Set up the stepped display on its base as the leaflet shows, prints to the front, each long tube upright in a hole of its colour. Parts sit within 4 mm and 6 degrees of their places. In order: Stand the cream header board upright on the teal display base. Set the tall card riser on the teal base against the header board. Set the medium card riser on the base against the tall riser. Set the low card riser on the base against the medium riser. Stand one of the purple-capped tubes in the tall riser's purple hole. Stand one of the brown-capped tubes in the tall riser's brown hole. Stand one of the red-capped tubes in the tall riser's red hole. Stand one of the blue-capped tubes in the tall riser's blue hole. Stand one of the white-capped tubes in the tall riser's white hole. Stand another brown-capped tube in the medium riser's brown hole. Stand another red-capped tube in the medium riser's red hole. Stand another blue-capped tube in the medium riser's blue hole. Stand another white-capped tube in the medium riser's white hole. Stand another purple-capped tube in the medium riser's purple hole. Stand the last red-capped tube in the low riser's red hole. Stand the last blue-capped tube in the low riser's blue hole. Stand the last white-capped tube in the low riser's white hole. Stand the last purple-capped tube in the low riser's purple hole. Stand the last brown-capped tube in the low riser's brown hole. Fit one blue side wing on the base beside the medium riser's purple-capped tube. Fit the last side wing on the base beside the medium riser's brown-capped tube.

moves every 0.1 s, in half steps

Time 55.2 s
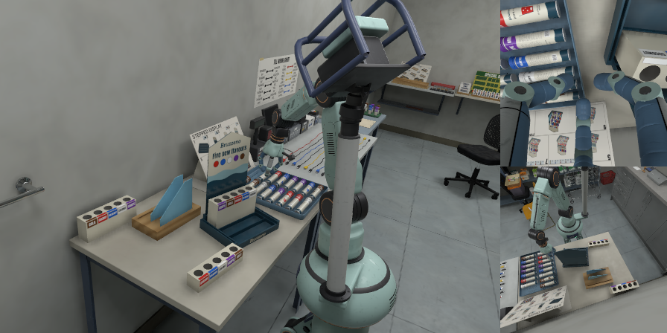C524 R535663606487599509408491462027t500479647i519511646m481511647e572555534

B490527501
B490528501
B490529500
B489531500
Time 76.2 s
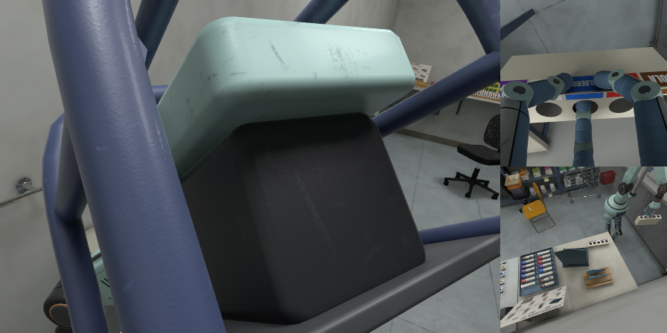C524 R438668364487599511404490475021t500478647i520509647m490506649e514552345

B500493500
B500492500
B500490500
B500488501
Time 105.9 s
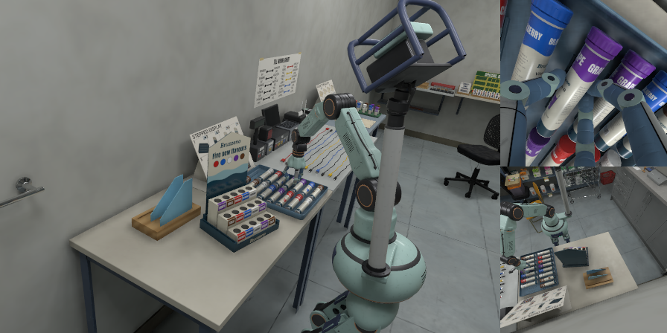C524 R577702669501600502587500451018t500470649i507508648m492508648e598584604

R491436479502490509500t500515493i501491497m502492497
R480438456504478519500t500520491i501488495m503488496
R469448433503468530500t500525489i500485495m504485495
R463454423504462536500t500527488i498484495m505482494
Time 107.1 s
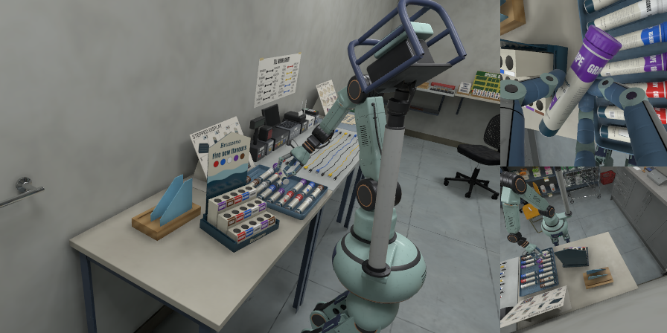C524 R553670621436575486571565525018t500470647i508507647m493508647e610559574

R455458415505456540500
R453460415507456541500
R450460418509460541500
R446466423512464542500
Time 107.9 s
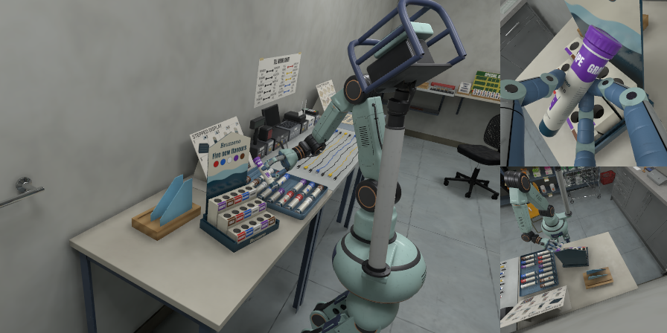C524 R529654586417539459503575566018t500470647i508508647m493508647e605558569

R415492443541490543500
R410496445545496544500
R405500448547500544500
R407502451549502543500
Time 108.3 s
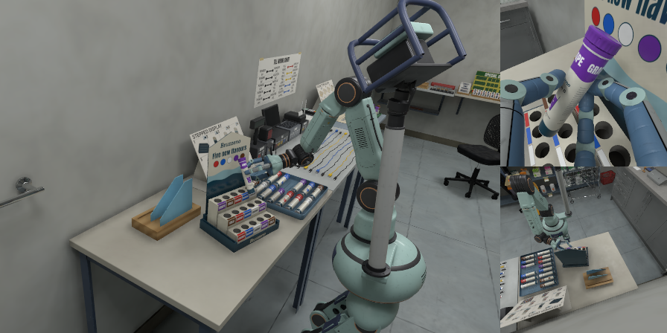C524 R509652574409523466479547586018t500470647i508507647m493508647e595561568

R406502453549502543500
R414502457544502539500
R427504462537502534500
R449502473525502525500
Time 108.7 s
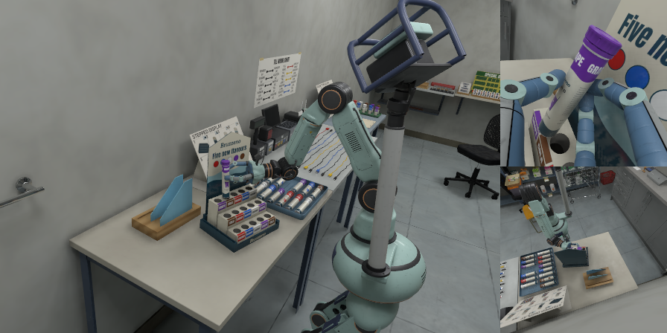C524 R491652564404506471472509596018t500470647i508507647m493508647e581569567

R467502482517502516500
R485502492508500508500
R496500499
hold
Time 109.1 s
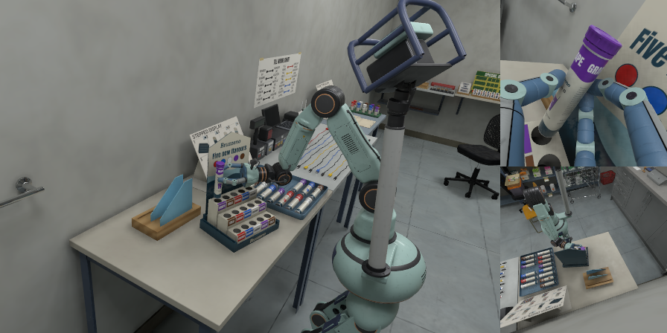C524 R487652562404500472472500596018t500470647i508507647m493508647e577572566

hold
R500504498
R500508498
R500512498499500498500
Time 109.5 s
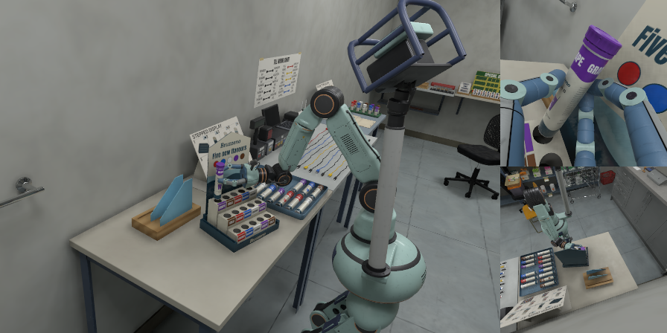C524 R487653562404500472472500596018t500470647i508507647m493508647e576572566

R501518496499500496500
R503528497
R502534500
R500534502
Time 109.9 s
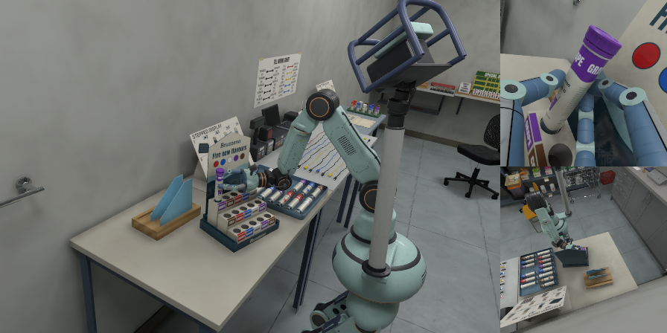C524 R487660561404502472472501596018t500470647i508507647m493508647e573575568

R500530502
R500524500
R500516500
R500508500
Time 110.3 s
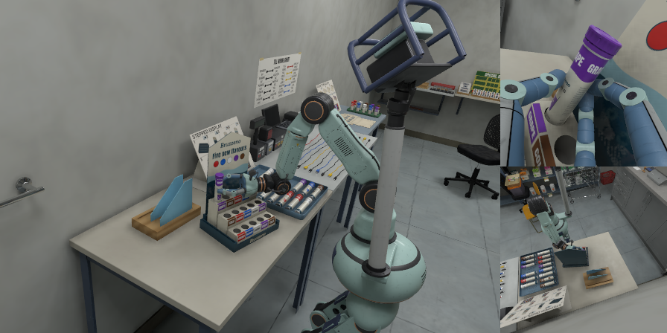C524 R487664562404502472472501596018t500470647i508507647m493508647e569579570

hold
hold
Rt500492500i499495500m500495499
Rt500484499i498492499m499492498
Rt500485498i497490498m499489497
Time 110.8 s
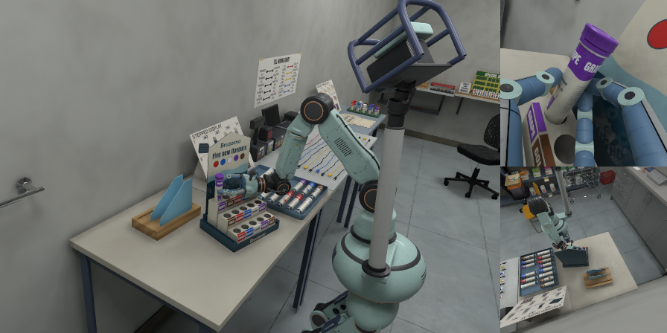C524 R487664562404502472472501596021t500462647i508504647m493504647e569580570

R500500500t500485498i497491498m500490497
Rt500496500i499500500m502495498
Rt500504501i500505501m503502500
Rt500508501i501507501m502506501
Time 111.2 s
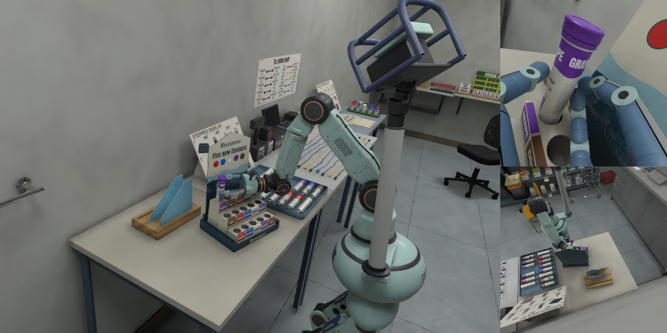C524 R487664562404502472472501596025t500453646i506499646m492497645e569580570

Rt500507500m501506501
Rt500504500m500504501
hold
hold
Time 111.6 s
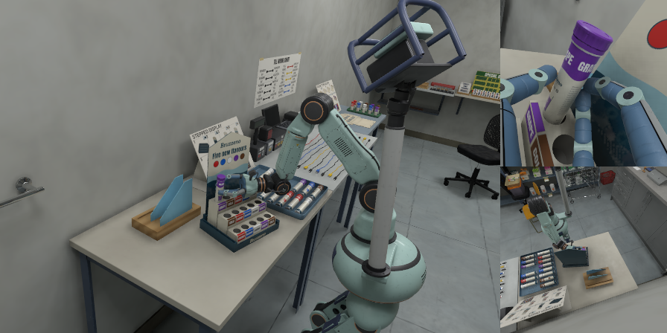C524 R487664562404502472472501596022t500460647i508504647m493503647e569580570

Rt500501500
hold
R505500505499500498500
R513498513
R534492521497500497500
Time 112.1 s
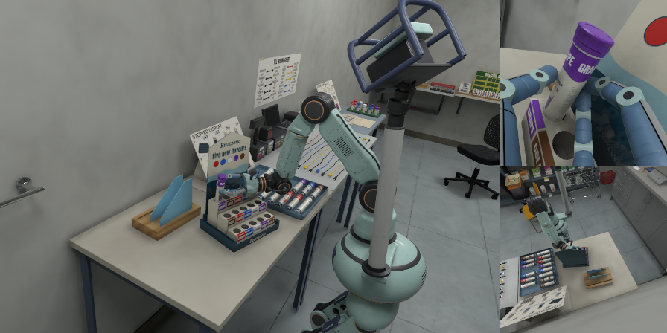C524 R488664563404503472472502596022t500460647i508504647m493504647e570579570

R556488524496500491500
R566488532490502475500
R569492539483504461500
R565496545477504449500
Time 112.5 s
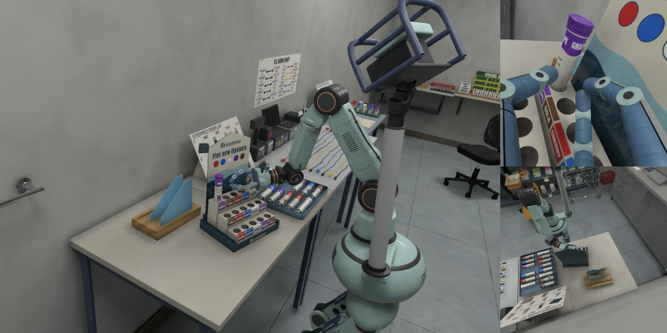C524 R502663570405517473475514596022t500461647i508504647m493504647e583569571

R564498548475504441500
R561498547477504443500
R557498547478506445500
R553500546480506448500
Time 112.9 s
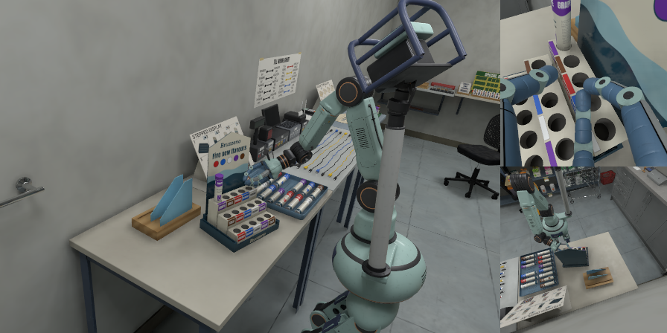C524 R516663580419550470489538592022t500461647i508504647m493504647e599559566

R546502546481508450500
R542506549481512452500
R538508554481518452500
R531514559481524452500
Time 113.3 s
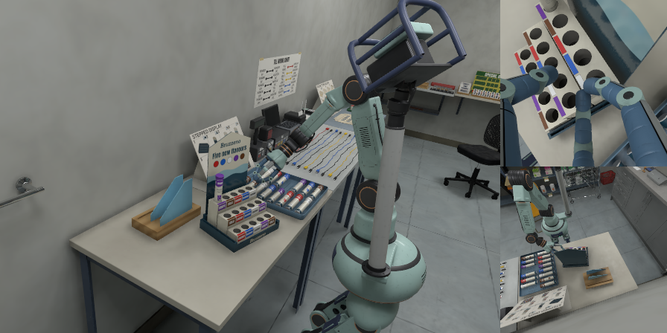C524 R526665591437571468513551585022t500461647i508504647m493504647e603558565

R524518563482532455500
R513524565483540459500
R503528566486544464500
R492532568491550469500
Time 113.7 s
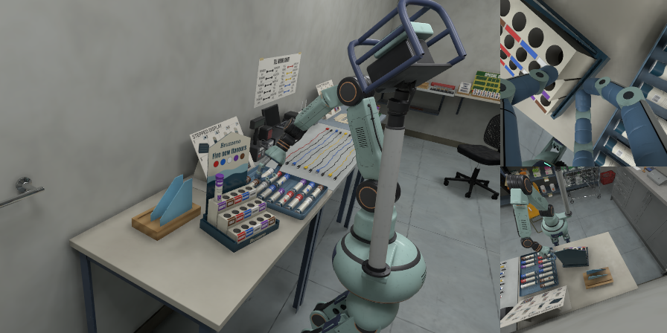C524 R529670606453584473552551569022t500461647i508504647m493504647e599561571

R483534572495556470500
R479534571496558472500
R477536571498558475500
R477536569498558475500
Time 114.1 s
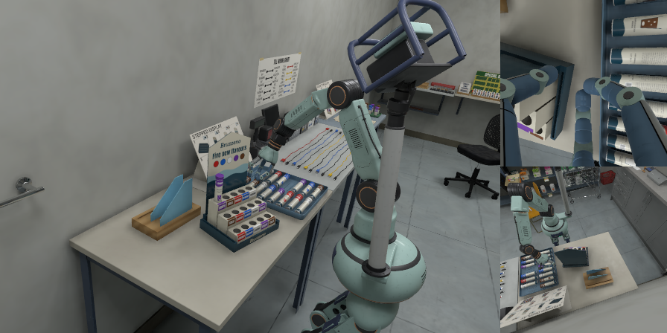C524 R525678622464592487584538537022t500461647i508504647m493504647e592567578

R475536568498558475500
R475536568500556475500
R475536568500556473500
R474536572498558473500
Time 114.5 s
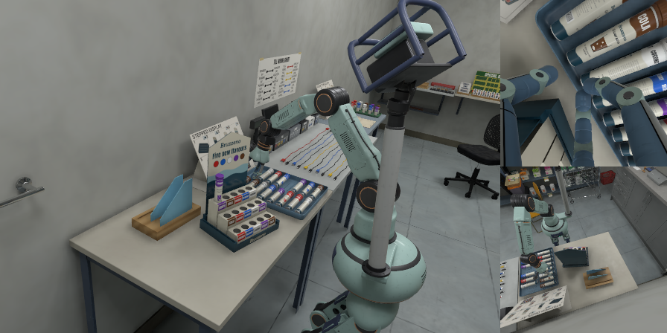C524 R521686637479598498598521497022t500461647i508504647m493504647e583577586

R474538572498558475500
R478534565499554477500
R483530555499546479500
R487520536499530485500
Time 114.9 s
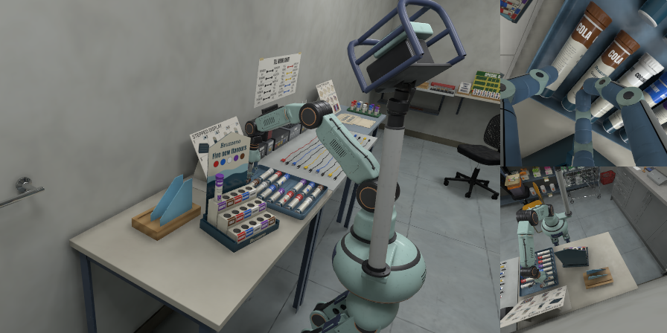C524 R516693652497600501591503458022t500461647i508504647m493504647e573594595

R491512520500518492500
R496504509501508496500
hold
hold
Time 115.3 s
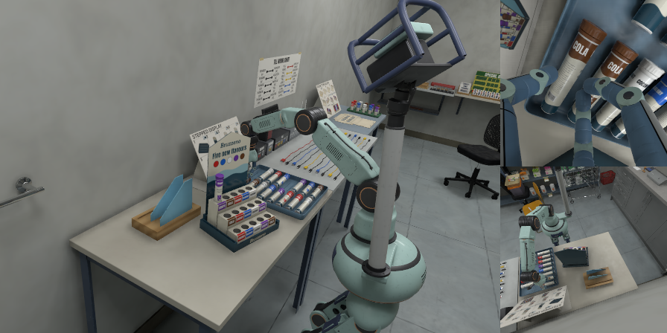C524 R515695655501600501587499451022t500461647i508504647m493504647e571600597

R500506500
R500512500
R500522500
R498530500
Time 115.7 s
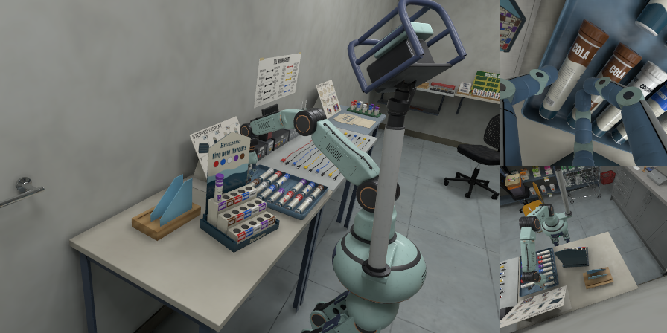C524 R515698655501600501587499451022t500461647i508504647m493504647e570601597

R498534500
R498532501
R498524501
R498514501
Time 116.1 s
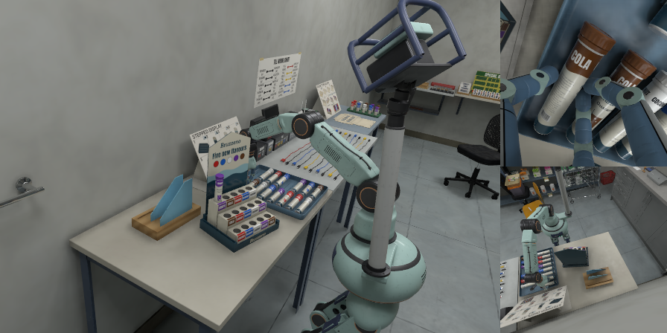C524 R515704655501600501587499451021t500462646i508504647m493504647e569605599

R498506501
Rt500498500m501500500
Rt500497500
R498502500500500500500t500496500i499499499m501500499
Rt500495501i498499499
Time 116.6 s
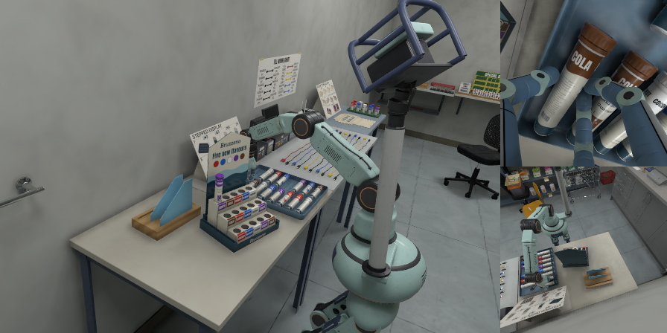C524 R515705655501600501587500451021t500462646i508504647m493504647e569605599

Rt500494501i499499499
Rt500506501i499500500
R498502501500500500500t500512502
Rt500510503m500500501
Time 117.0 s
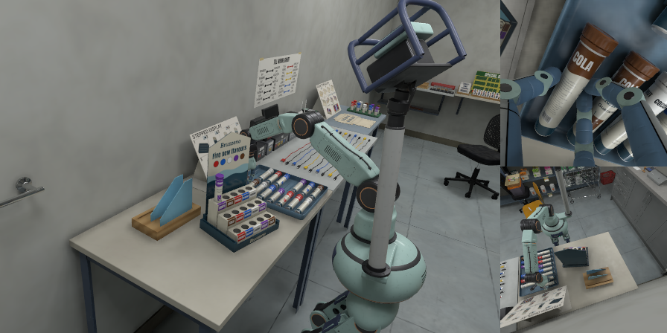C524 R514705655500600501587500451019t500465648i507506647m493506646e569605599

Rt500508501m500498500
Rt500508500i499496498m500496500
Rt500509500i499494497m501494499
Ri498492496m501492498
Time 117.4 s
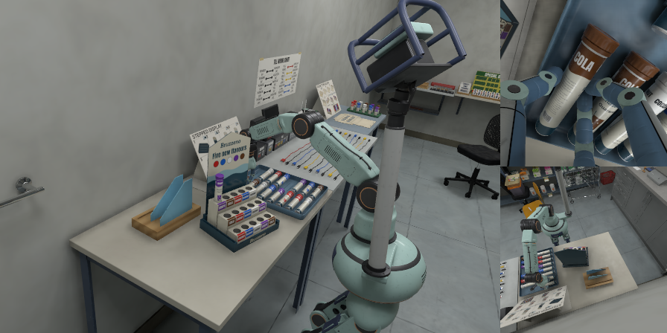C524 R514704655500600501587500451019t500466651i507505647m493505647e569605599

Ri498491496m502491497
Ri498491497m502491497
hold
hold
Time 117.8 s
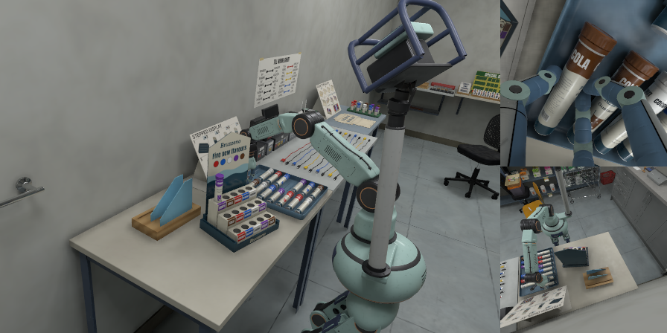C524 R514704655500600501587500451018t500464652i507503646m493503646e569605599

R500490500
R500474500
R502452492501496504500
R507436481502488511500
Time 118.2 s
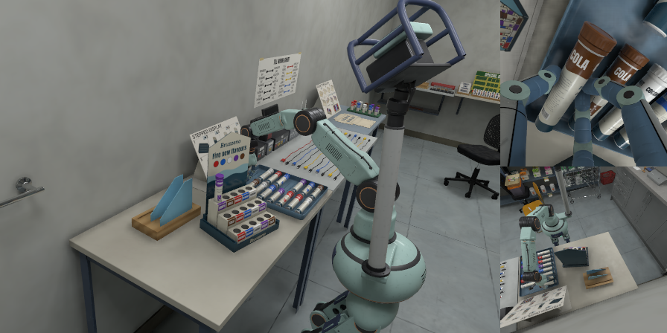C524 R514697654498600502588502453018t500464652i507502646m493503647e570601597

R519432457503474521500
R528440437503462530500
R529450429504458534500
R529458431504458534500
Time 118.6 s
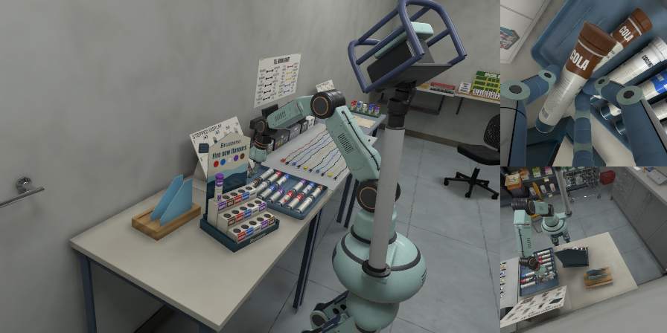C524 R520685640475597501595524480018t500464652i507502646m493502647e582579587

R530460437503460532500
R527464441503464530500
R524464442503464532500
R525464440503462532500
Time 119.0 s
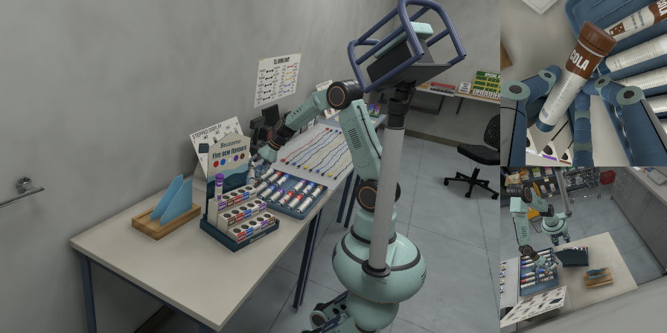C524 R525676627454589494588546507018t500464652i507502646m493503647e593567578

R525462438503460532500
R526460434502458533500
R530456427503454538500
R529454423505450540500
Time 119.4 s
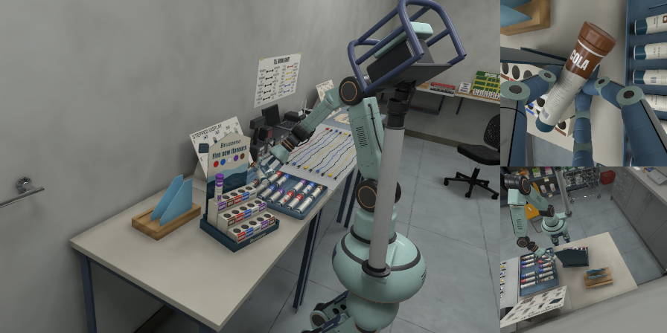C524 R531667611437575479567566535018t500464652i507502646m493503647e602560572

R523456423506452543500
R513458427509456541500
R502462431516460543500
R489468436521466542500
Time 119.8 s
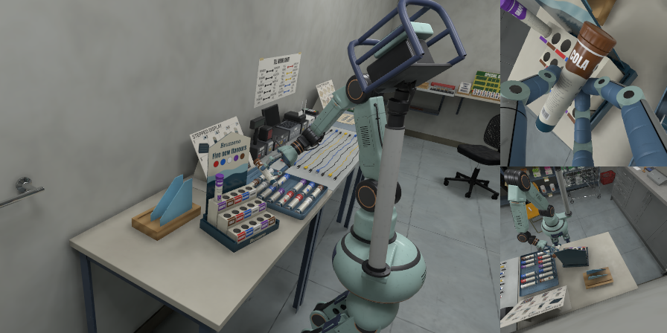C524 R534658595425557465530575559018t500464652i507502646m493503647e607557568

R475474441528474540500
R462480444533480541500
R448486450539488542500
R437490456544494541500
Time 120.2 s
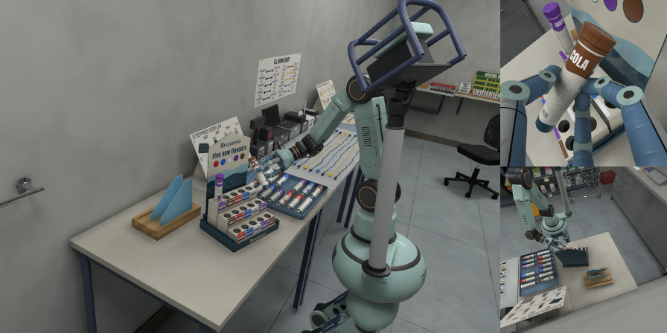C524 R524654583415541468499561579018t500464652i507502646m493503647e606556564

R431496461544498541500
R428498464544502541500
R422500467545506544500
R422502467547506544500
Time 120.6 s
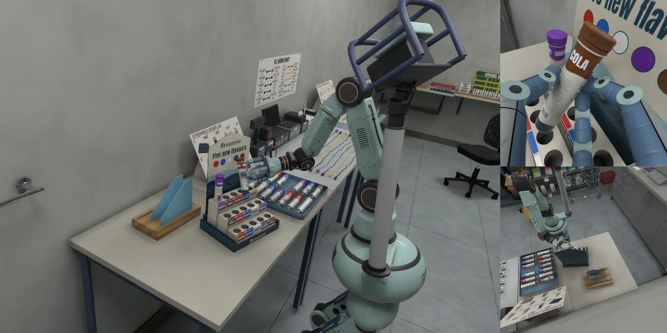C524 R507653575404520480486529595018t500464652i507502646m493502647e597560565

R429502469542506539500
R441502473535506533500
R455502481525504525500
R474500490515502516500
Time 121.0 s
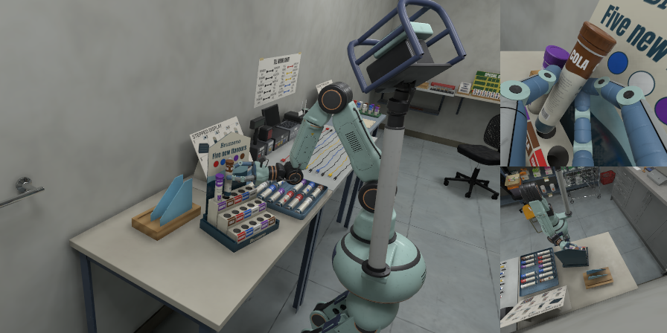C524 R496652570401503486486503599018t500464652i507502646m493502647e582568566

R489498495506500508500
hold
hold
R500504500500500500500
R501506502
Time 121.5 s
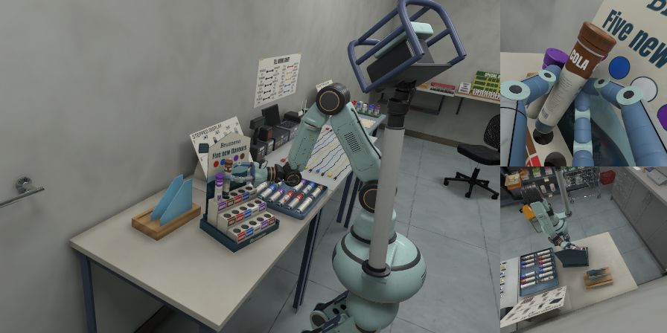C524 R495652570401501486486501599018t500464652i507502646m493502647e580569567

R501508504500500498500
R503512505501500496500
R503518503503500497500
R503524503
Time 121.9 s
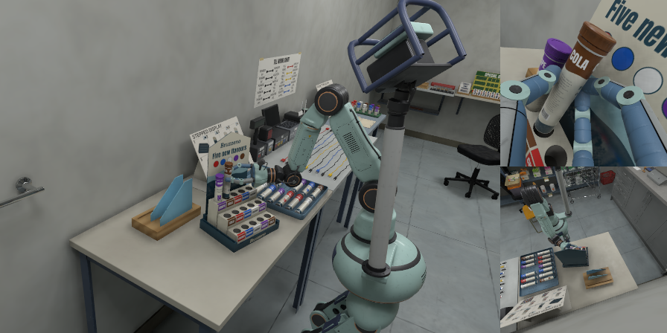C524 R496655570401503486486500599018t500464652i507502646m493502647e579570568

R501526502
R500530502
R500528500
R500526500
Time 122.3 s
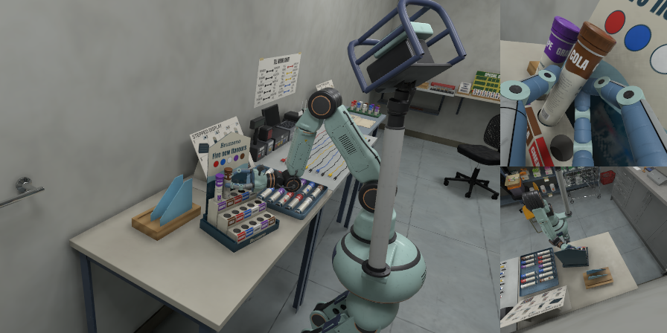C524 R496662571401504486486500599018t500464652i507502646m493502647e575575571

R500518502
R500512502
R500506500
hold
